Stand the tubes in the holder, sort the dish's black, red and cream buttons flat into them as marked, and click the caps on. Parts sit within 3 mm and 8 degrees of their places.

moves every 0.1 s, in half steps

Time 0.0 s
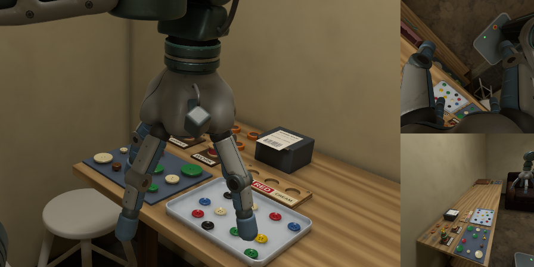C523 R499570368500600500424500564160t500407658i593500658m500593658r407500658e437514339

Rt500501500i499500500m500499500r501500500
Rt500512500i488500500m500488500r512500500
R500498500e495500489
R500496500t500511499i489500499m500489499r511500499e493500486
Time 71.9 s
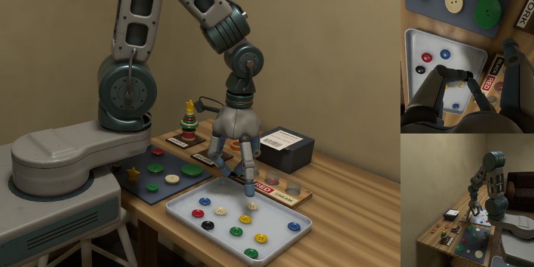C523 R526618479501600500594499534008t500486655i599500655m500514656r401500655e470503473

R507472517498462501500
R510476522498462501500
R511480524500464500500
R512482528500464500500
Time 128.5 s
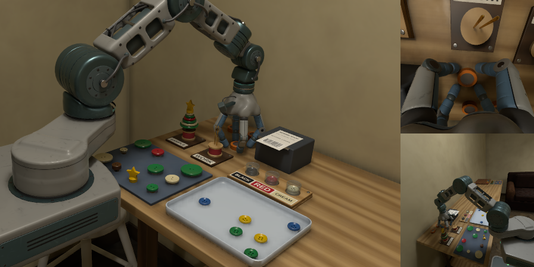C523 R536634549500600500491500600048t500467658i534500657m500534657r466500657e483531518

Rt500505500i495500500m500495500r505500500
Rt500505500i495500500m500495500r505500500
R498504501t500505500i495500500m500495500r505500500
Rt500502500i495500500m500495500r505500500
Rt500505498i492500497m500492497r508500497
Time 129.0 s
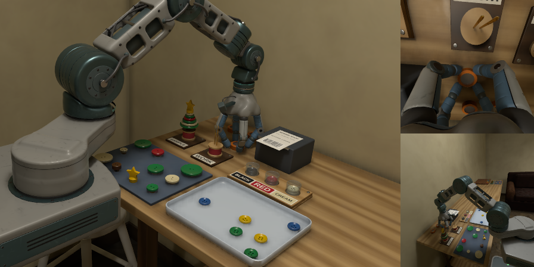C523 R536634549500600500491500600039t500471658i529500658m500530658r471500658e482531517

Rt500516492i476500488m500475488r524500488
Rt500526486i462500477m500461477r538500477
Rt500528484i459500473m500458472r541500473
hold
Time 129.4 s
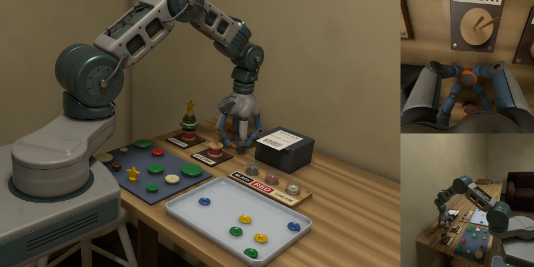C523 R536634549500600500491500600035t500474656i527500657m500528657r473500657e482531517

hold
R499488503
R499464503
R498434501
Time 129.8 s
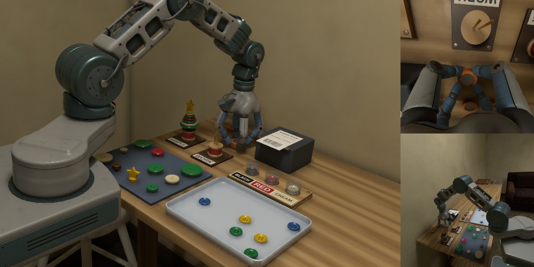C523 R536630549500600500491500600035t500474656i527500657m500528657r473500657e482529517

R499414498500502500500
R501406487500504500500
R504410466
R506428441498504501500
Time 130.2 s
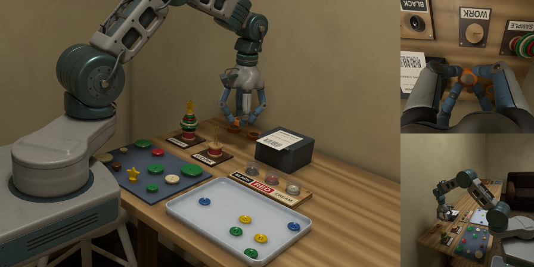C523 R536611546501600500492500600035t500474656i527500657m500528657r473500657e477520511

R511454418498504501500
R512478406498504501500
R511494401498504501500e517482436
R511500401500504500500e522488440
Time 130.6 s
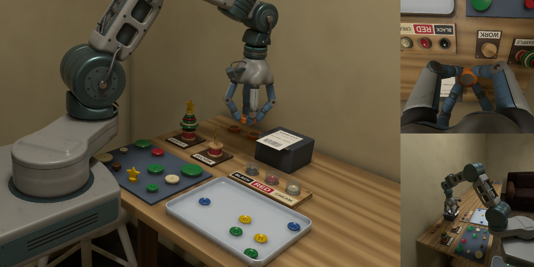C523 R539604526500600500495500600035t500474656i527500657m500528657r473500657e473514501

R511504404500504500500e526490442
R510504414
R508502432498502501500
R503502457498502501500
